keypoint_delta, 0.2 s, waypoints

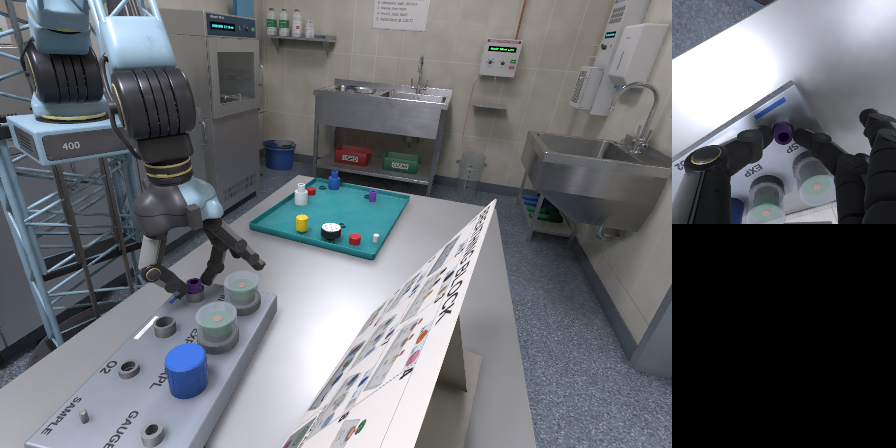R -209 361 511, 6 100 6, 72 -8 69, 23, tips 0 -25 176, 30 97 175, 0 21 178, -30 103 173. Base. Camera 439, 3 43 90, 100 -6 0

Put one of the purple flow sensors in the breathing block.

R500500500494501494506500505t500497500i500510494m500505500r500508495 B500500500
